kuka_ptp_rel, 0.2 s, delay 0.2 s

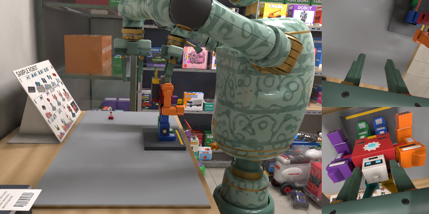R joints 117 18 -91 124 -116 105 -108, 341 -22 254, 22 1 -98, -3 100 0, 52. L joints 116 29 -97 98 -108 110 -56, 462 109 271, 0 1 -100, -100 -2 0, 38. Torso joints 355. Base. Camera 436 1020 416, -7 -97 -25, -100 6 5

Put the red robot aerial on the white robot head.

R: PTP_REL {A1 2.06, A2 0.88, A3 2.61, A4 -1.99, A5 1.81, A6 3.49, A7 -2.72}
L: PTP_REL {A1 0.10, A2 -0.02, A3 0.02, A4 -0.07, A5 0.04, A6 0.09, A7 -0.09}
